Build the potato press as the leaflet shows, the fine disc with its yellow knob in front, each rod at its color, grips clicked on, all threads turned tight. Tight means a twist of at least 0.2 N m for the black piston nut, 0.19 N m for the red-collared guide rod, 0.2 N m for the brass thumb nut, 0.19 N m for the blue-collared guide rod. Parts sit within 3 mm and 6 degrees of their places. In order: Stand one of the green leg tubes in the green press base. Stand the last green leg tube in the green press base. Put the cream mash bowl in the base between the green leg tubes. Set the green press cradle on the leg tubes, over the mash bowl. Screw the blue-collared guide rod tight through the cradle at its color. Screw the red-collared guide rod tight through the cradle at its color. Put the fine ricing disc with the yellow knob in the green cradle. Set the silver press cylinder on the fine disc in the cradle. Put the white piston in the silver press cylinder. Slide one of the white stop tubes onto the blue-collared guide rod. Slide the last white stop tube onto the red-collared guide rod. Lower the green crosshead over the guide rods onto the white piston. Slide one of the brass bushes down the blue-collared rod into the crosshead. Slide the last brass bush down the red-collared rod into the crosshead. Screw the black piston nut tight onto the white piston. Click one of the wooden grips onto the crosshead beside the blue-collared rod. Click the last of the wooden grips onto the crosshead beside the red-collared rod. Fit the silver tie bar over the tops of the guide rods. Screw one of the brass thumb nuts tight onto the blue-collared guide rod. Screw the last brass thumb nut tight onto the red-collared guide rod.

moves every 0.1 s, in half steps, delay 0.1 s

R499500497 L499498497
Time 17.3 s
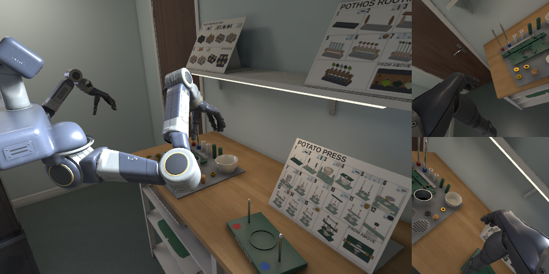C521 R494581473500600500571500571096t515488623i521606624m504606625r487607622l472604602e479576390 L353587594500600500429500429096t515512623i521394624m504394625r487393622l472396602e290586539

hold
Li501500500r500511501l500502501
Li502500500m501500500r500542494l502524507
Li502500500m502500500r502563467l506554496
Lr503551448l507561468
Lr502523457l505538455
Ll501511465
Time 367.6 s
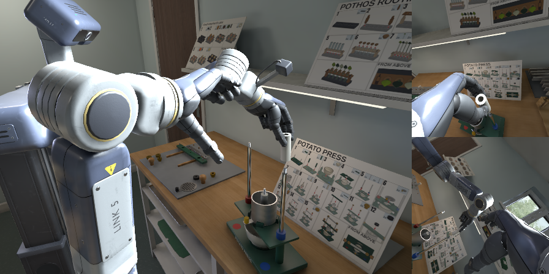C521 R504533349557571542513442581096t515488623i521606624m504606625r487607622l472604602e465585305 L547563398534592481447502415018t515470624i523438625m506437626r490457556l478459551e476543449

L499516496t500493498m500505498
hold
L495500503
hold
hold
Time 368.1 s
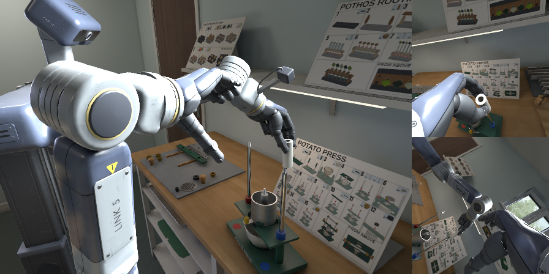C521 R504533349557571542513442581096t515488623i521606624m504606625r487607622l472604602e465585305 L547565398534592480447502415018t515471624i524438625m506437626r490457556l478459551e476544448

hold
hold
L496498505
hold
L494498504
hold
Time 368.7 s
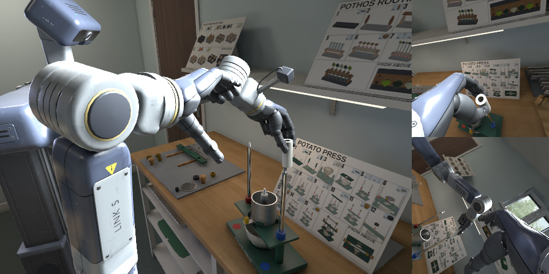C521 R504533349557571542513442581096t515488623i521606624m504606625r487607622l472604602e465585305 L547565398534592480447502415018t515471624i524438625m506437626r490457556l478459551e477544449

hold
L496500501501500503500
L496502501503500505500
L496502501503500505500
L497504501503500505500
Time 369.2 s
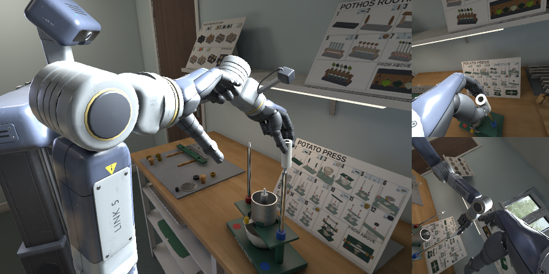C521 R504533349557571542513442581096t515488623i521606624m504606625r487607622l472604602e465585305 L547565398532593482447501415018t515471624i524438625m506437626r490457556l478459551e476544447

L497510501
L495514503
L495516503
L497514503
L497508503
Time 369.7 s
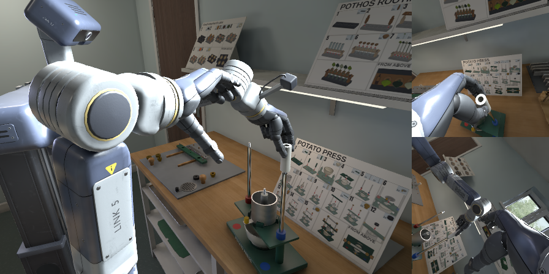C521 R504533349557571542513442581096t515488623i521606624m504606625r487607622l472604602e465585305 L547569398530594482447501415018t515471624i524438625m506437626r490457556l478459551e476546447

hold
hold
L495500503
L497502503
L497504503
L497504503
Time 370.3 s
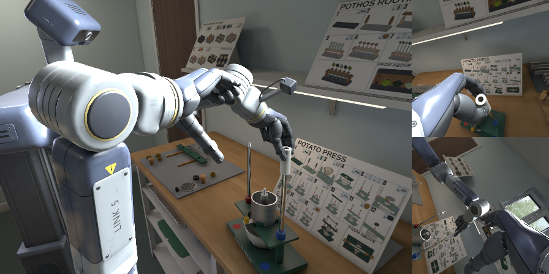C521 R504533349557571542513442581096t515488623i521606624m504606625r487607622l472604602e465585305 L547570398530594482447501415018t515471624i524438625m506437626r490457556l478459551e477547448

L497504501
hold
L495500503
L495500503
hold
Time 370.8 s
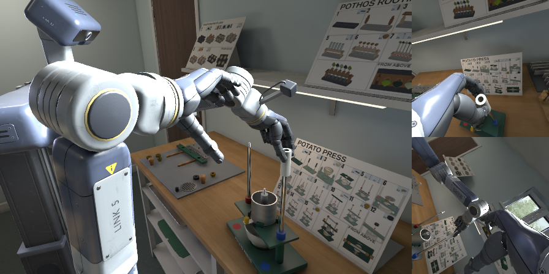C521 R504533349557571542513442581096t515488623i521606624m504606625r487607622l472604602e465585305 L547571398530594482447501415018t515471624i524438625m506437626r490457556l478459551e477547448

hold
L495510503
L495524503
L497546503
L497566501e504534508
L497580501e506536508
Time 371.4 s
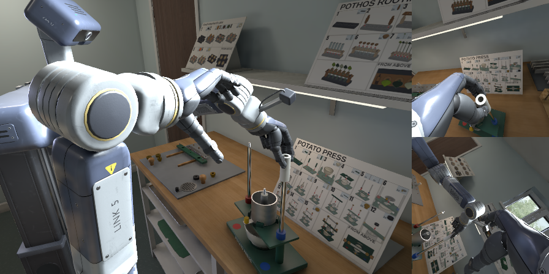C521 R504532349557571542513442581096t515488623i521606624m504606625r487607622l472604602e465585305 L547577398530594482447501415018t515471624i524438625m506437626r490457556l478459551e477551449

L497584501
L495586503
L495588503
L497584501
L497580501
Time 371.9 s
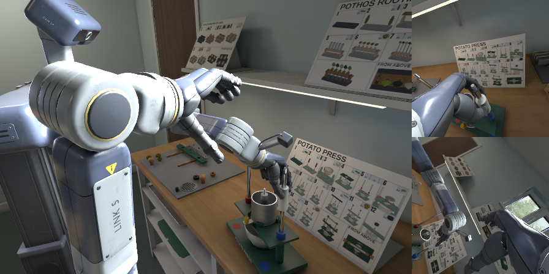C521 R504533349557571542513442581096t515488623i521606624m504606625r487607622l472604602e465585305 L547604398530594482447501415018t515471624i524438625m506437626r490457556l478459551e477566452

L495566503499500502500
L495548503e496518494
L497530501e497506495
L497518501
hold
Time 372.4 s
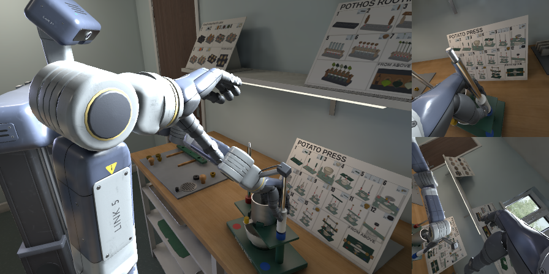C521 R504533349557571542513442581096t515488623i521606624m504606625r487607622l472604602e465585305 L547619398530594482447501415018t515471624i524438625m506437626r490457556l478459551e476571451

L495500503
hold
hold
L497500501t500494499i499502500m500504499
Lt500498500i500501500m500501500
Lt500501500i500499500m500499500
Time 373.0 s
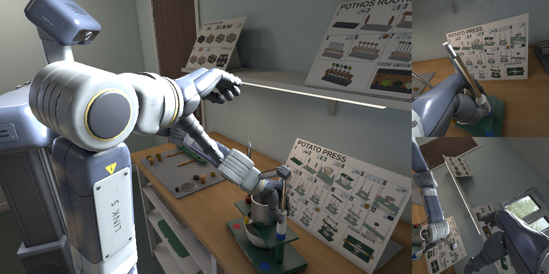C521 R504533349557571542513442581096t515488623i521606624m504606625r487607622l472604602e465585305 L547619398530594482447501415020t515472624i524438625m506437626r490457556l478459551e476571451

Lt500502500i500498500m500498500
Lt500503500i500496500m500497500
Lt500504500i500495500m500496500
Lt500504500i500494500m500493500r500500503l500500503
L497496503501500498500t500503500r500501504l500501503
Li500497500r500502507l501502506
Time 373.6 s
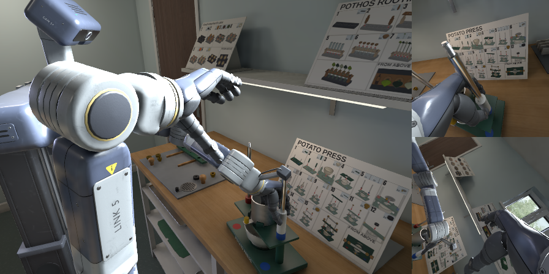C521 R504533349557571542513442581096t515488623i521606624m504606625r487607622l472604602e465585305 L547619398529594482447501415030t515476624i524431625m506430626r490458558l478459552e476571451

L497498501t500501500
L496498501r500499503l500500503
L492488504r500500502l500500502
L489474509r500500502l500500502
L485450514
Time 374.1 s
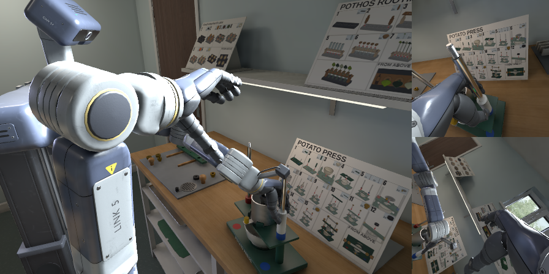C521 R504533349557571542513442581096t515488623i521606624m504606625r487607622l472604602e465585305 L546617399530594483447501415034t515477624i524429625m506428626r490459565l478461559e477571453

L479432520r500501501
L473416531
L472408541e511462544
L473408550e508458551
L474412559500502500500e506464552
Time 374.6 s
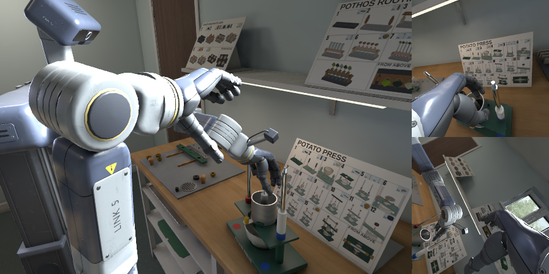C521 R504533349557571542513442581096t515488623i521606624m504606625r487607622l472604602e465585305 L540594408531594482447501415034t515477624i524429625m506428626r490460566l478461559e480562464

L478422573e502468564
L481432582499502502500
L483442589
Re501500503 L485452596500502500500t500501500i500499500e485472585
L487468603e474456599
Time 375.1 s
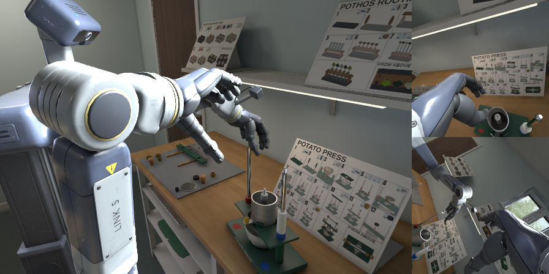C521 R504532349557571542513442581096t515488623i521606624m504606625r487607622l472604602e465585305 L535576431530594481445501416034t515477624i524429625m506428626r490460566l478461559e478555486

L488478608500502500500e462450603
L488490608e456472597
L488500608500502500500e452500589
L487508605e447518586
L487514605500502500500e443522578
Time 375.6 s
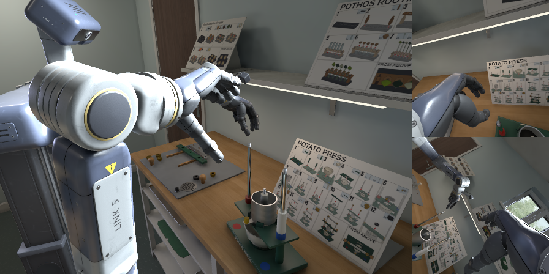C521 R504533349557571542513442581096t515488623i521606624m504606625r487607622l472604602e465585305 L533575460530593481444501417035t515478624i524428625m506428626r490460566l478461559e465550513

L487520605500502500500e435528577
L485524604e430530572
L481530603499500497500e428530560
L479534603e426534554
L480534601500502500500e424536547
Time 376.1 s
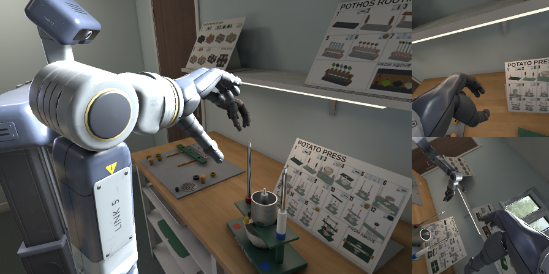C521 R504533349557571542513442581096t515488623i521606624m504606625r487607622l472604602e465585306 L529582489531593480443501418035t515478624i524428625m506428626r490460566l478461559e445558531

L478536598500502500500t500501500i500499500m500499499e422540540
L476538598e425536530
L475542597m500499500e422534527
L473542596499498497500e424532519
L469544593
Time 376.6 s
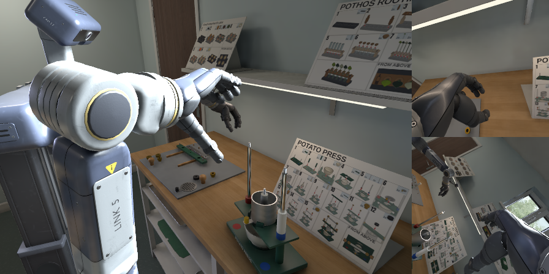C521 R504533349557571542513442581096t515488623i521606624m504606625r487607622l472604602e465585305 L523594516531593479442501418037t515479624i524427625m506427625r490460566l478461559e424568540

L469544593
L468546593e434532502
L466546592500498500500e439526499
L464544589499498497500e445526495
L462546589499498497500e450526492
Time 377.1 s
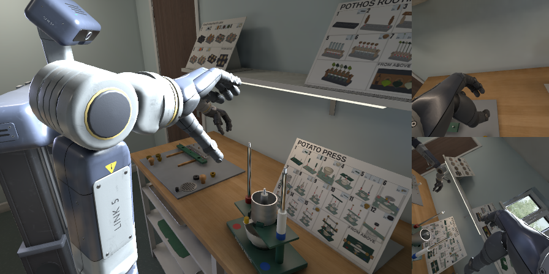C521 R504532349557571542513442581096t515488623i521606624m504606625r487607622l472604602e465585306 L515606542532592479443501418037t515479624i524427625m506427625r490460566l478461559e406577540

L462546589e456522492
L461544588500498500500e465520491
L459544587500496500500e470520490
L459544587501496498500e476520490
L459546587e482516492
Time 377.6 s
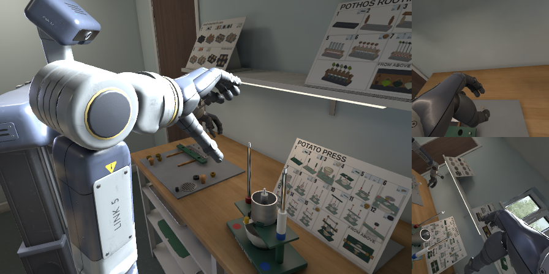C521 R504532350557571542513442581096t515488623i521606624m504606625r487607622l472604602e465585306 L504620567533592479445500417037t515479624i524427625m506427625r490460566l478461559e396583537

L459542587499498497500e489510494
L457542587e497510495
L458542589501496498500e506512496
L461542588e515510499
L464538577e525506502
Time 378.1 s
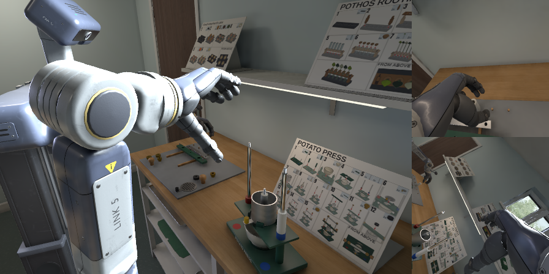C521 R504532350557571541513442581096t515488623i521606624m504606625r487607622l472604602e465585305 L493632591535591478447500415037t515479624i524427625m506427625r490460566l478461559e396586536

L470532566
L481522546
L489512528
L494504513
hold
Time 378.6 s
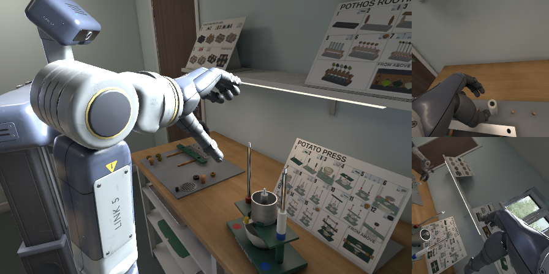C521 R504532350557571541513442581096t515488623i521606624m504606625r487607622l472604602e465585306 L489638603535591479447500415037t515479624i524427625m506427625r490460566l478461559e402587536

hold
hold
hold
L499498497
L499498496
hold
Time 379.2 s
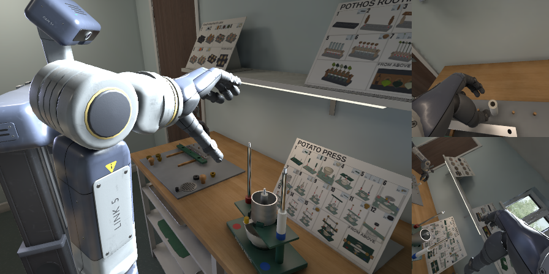C521 R504532350557571541513442581096t515488623i521606624m504606625r487607622l472604602e465585306 L489638603535591479447501415037t515479624i524427625m506427625r490460566l478461559e401587536

hold
hold
L501508496
L504518493498500499500
L509530490
L514538488
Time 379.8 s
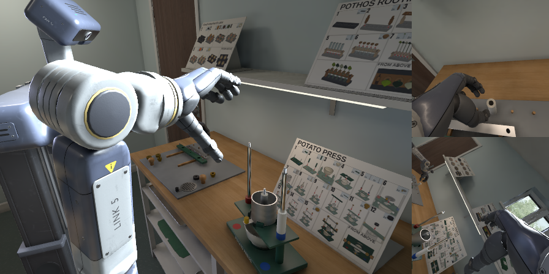C521 R504532350557571541513442581096t515488623i521606624m504606625r487607622l472604602e465585306 L490641602535591478447500415037t515479624i524427625m506427625r490460566l478461559e403588535

L513538487
L509530490
L506522494
L504516495
L501508498
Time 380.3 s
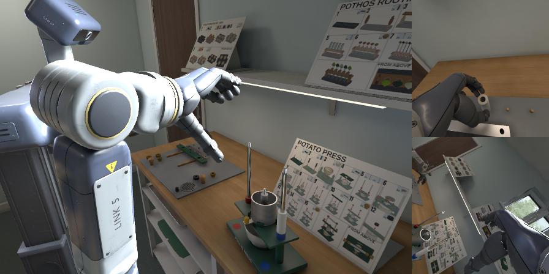C521 R504532350557571541513442581096t515488623i521606624m504606625r487607622l472604602e465585305 L493650600535591478447500415037t515479624i524427625m506427625r490460566l478461559e407592534

hold
hold
Lt500496500i500503500m500505500
Lt500488500i500511500m500512500
hold
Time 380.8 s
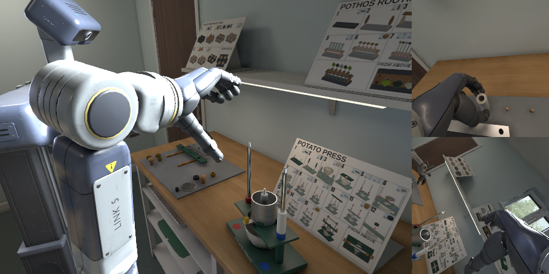C521 R504532350557571541513442581096t515488623i521606624m504606625r487607622l472604602e465585305 L493650600535591478447500415028t515475624i524431625m506432626r490460566l478461559e407592534

Lt500496500i500504500m500506500
Lm500501499
Lt501496498i499502499m500503498
Lt501490497i499504499m500505498r500500497l501500498
Lt501492498m500503499
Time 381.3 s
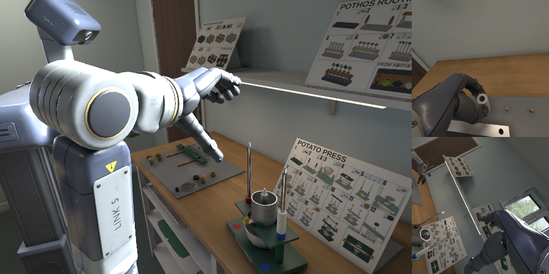C521 R504532350557571541513442581096t515488623i521606624m504606625r487607622l472604602e465585306 L493650600535591478447500415018t515470624i524436625m507438625r490460565l479461559e407592534

L499496497r500500497l501500497
L499490497r500500497
L498484499m500503499l500500498
L498474499i499504499m500504499r500500497l500500498e492484510
L498466499t501493498l500500498
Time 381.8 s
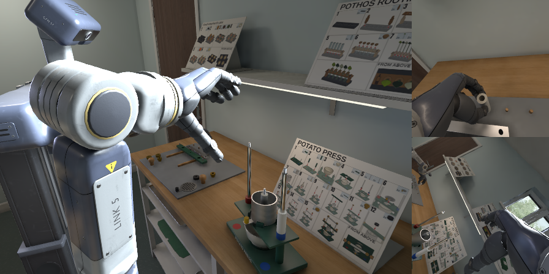C521 R504532350557571541513442581096t515488623i521606624m504606625r487607622l472604602e465585305 L493647599535591478447500415018t515470624i524436625m507438625r490460561l479460555e406590535

L496470499t501492498r500499497l500499498
L499480497i500505499l500499498
L498490499r500499498l500499498
hold
hold
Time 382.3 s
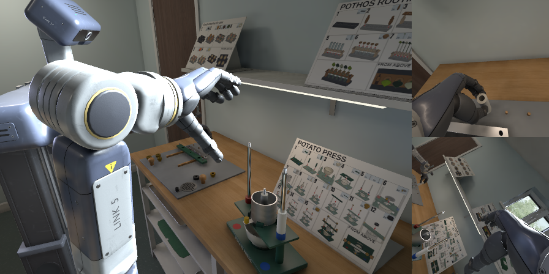C521 R504532350557571541513442581096t515488623i521606624m504606625r487607622l472604602e465585305 L493643599535591478447500415017t515470624i524436625m507438625r490459557l478459552e404589535

L500488494m499504498r500499499l500499499
L501478484t501491498
L506468462r500499499
L511458440r499498499
L514452425t501490497i499505498e463488503
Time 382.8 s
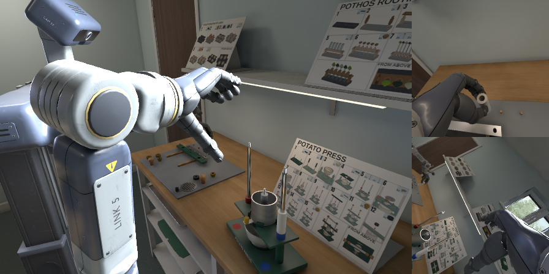C521 R504532350557571541513442581096t515488623i521606624m504606625r487607622l472604602e465585305 L495636592535591478447500415017t515469624i524436625m506438625r490458556l478458551e398588535

L520448414500498500500i499506498
L522450408
L522450406499500502500m500505499
L522450406e496486505
L522452408500500500500e504484508
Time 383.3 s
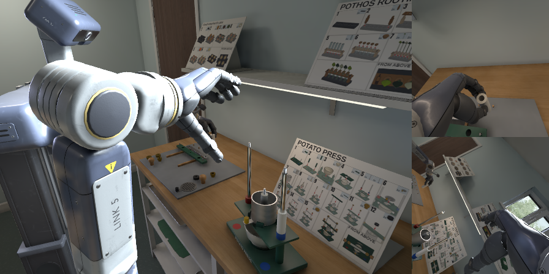C521 R504532350557571541513442581096t515488623i521606624m504606625r487607622l472604602e465585305 L500624570534592479448500415017t515469624i524436625m506438625r490457556l478458551e393586536

L522452408e512486508
L522450408e522484509
L522450408
L522452406500500500500
L524452409502500501500e547478511
